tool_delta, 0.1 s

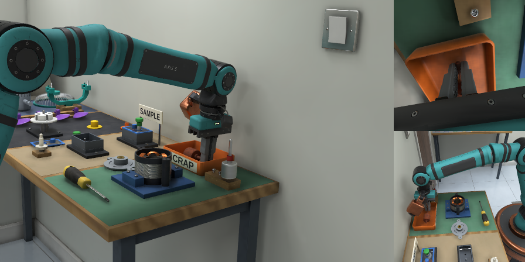R 44 410 1292, -6 100 7, -79 0 -61, 8. Camera 442, 1 25 97, 100 -4 0

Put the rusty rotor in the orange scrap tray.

R500500501501501500516
